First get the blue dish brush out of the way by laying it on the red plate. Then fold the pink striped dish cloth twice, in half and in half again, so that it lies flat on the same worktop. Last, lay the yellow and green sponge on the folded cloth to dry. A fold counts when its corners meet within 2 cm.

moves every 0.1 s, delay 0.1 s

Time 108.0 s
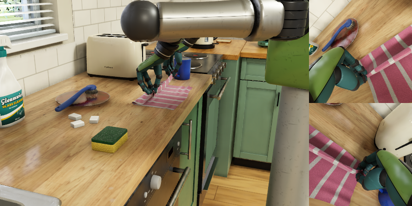C518 R522584589509600497407510534000t516547621i521561625m504557624r487556621l473559609e610531633 L499584531509599497593490465000t515466624i521454624m504454624r487453622l472451609e490517444

R517514494499499497500 L520514493498499496500
R513511496499499497500 L515511495
R508507497 L510507497500500498500
R504503498499500499500
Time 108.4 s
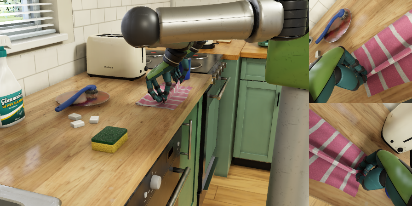C518 R528589587513599496407513533000t516547621i521561625m504557624r487556621l473559609e613532633 L506589529514599495593486466000t515466624i521454624m504454624r487453622l472451609e490520444

hold
L500500500
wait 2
R503505499 L502504499
R506509498 L505507498500500501500
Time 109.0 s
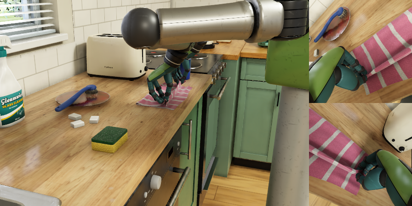C518 R528589586513599495407514533000t516547621i521561625m504557624r487556621l473559609e613533633 L506589529514599495593485466000t515466624i521454624m504454624r487453622l472451609e490521444

R504509499501500503500 L504508499501500503500e499502504
R500506500503500507500 L500507500502500506500
R498505501504500510500 L498505500503500510500
R498504500504500511500 L498503500503500512500
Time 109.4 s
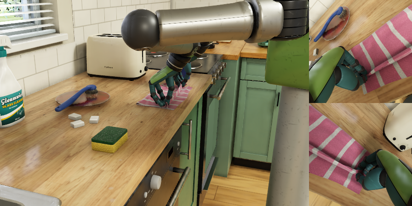C518 R529593586507600498406507533000t516547621i521561625m504557624r487556621l473559609e616536634 L506592529508600498594492466000t515466624i521454624m504454624r487453622l472451609e490522446

R499502501502500508500 L499502501502500508500
Lm500504498
hold
L500501500500500500500
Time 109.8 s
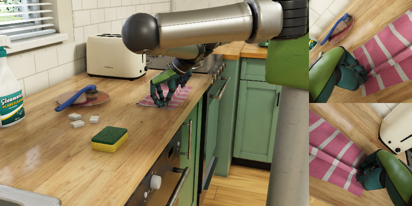C518 R528593586497600501406497533000t516547621i521561625m504557624r487556621l473559609e618537634 L506592529498600500594502466000t515466624i521454624m504454624r487453622l472451609e490523447

R500501500
R499502500501500501500 L500502500500500501500
R498503501501500502500 L500503499501500502500
R497504501
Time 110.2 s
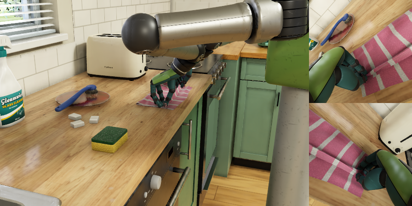C518 R528594587496600502406496533000t516547621i521561625m504557624r487556621l473559609e618538634 L506593529496600501594504466000t515466624i521454624m504454624r487453622l472451609e490524447

R497503501 Li498510495r500499500
R498501501t500501499i499497499m500503500r500505501l499504500 L499502500t501486496i499503499m500497500r499494500l499495501
R500499501t499485503i499507501m500511502r500511501l499512501 L499501500t500499499i500489502m500487501r500487501l499488501
Rt499474504i500513501m500516502r500515500l500512500 Lt500509500i498477502m500483501r500484500l500479501
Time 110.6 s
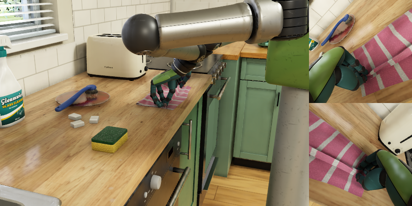C518 R527594587496600502406495533001t516544621i521561624m504560624r487561622l472563610e618538633 L506593529496600502594504466000t514465623i522452625m504450624r487448622l472446610e490524447

R500499500t499474503i500514501m500515501r500510499l500513500 Lt501512501i500478501m500481501r500483500l500484500
Ri500508500m500511500r500509500l500508499 Lt500513501i498480499m500485500r500489499l501491499
Rt499489500m500504500r500505500 L500501500t500508501i498486497m500492500r500493500l501496499
Rt499492500 Lt500507501i499496499
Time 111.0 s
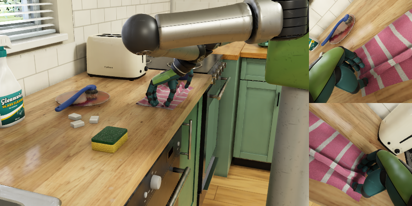C518 R527593587496600502406495533039t515521624i521574625m504576625r487574622l472576609e618538634 L506593529496600502594504466030t515475624i520429625m504430625r487431622l472430609e490524447

Rm500499500 Li500501501
R500501500 L501502500t500499500i501498501r500502500l500501500
R500502500 L502502499t501489498i500501500m500502500
R501503500t500503500i500498500r500495500l500496500 L504503499t502480496i500505499m500504499
